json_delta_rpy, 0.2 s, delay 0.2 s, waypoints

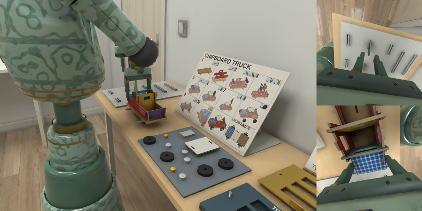R 298 97 87, 0 0 -100, -99 -15 0, 91. L 300 384 133, 0 1 -100, 99 16 0, 28. Base. Camera 79 -873 450, 28 88 -39, 95 -31 0

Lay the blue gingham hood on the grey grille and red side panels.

{"right": {"position": {"x": 0.1, "y": -0.2, "z": -0.3}, "rotation": {"roll": -0.7, "pitch": 0.1, "yaw": 0.3}, "grip": 0.96}, "left": {"position": {"x": 0.1, "y": 0.3, "z": 0.5}}, "base": {"forward": -0.2, "left": -0.2, "turn_left": 0.0}}
